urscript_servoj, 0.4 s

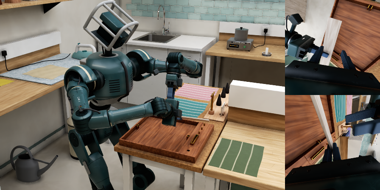R joints 78 38 -73 90 -55 61 -154, 492 -18 1025, -9 84 -53, -21 51 84, 5. L joints 86 30 -63 112 -92 86 -73, 424 5 1072, 21 -45 -87, -37 78 -50, 57. Torso joints 361. Base. Camera 1212 -1123 1642, -60 71 -36, 76 65 0
servoj([1.3673, 0.6643, -1.2748, 1.5649, -0.9561, 1.0608, -2.6888]) # right
rq_move(243) # right
servoj([1.5025, 0.5161, -1.0991, 1.9593, -1.6133, 1.5010, -1.2761]) # left
rq_move(123) # left
set_torso([0.361])
set_base([0.000, 0.000, 0.0000])

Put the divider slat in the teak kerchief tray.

servoj([1.5303, 0.6732, -1.4294, 1.7233, -1.1377, 1.0254, -2.4564]) # right
rq_move(255) # right
servoj([1.4413, 0.7998, -1.0260, 2.1242, -1.5377, 1.5237, -1.3937]) # left
rq_move(154) # left
set_torso([0.356])
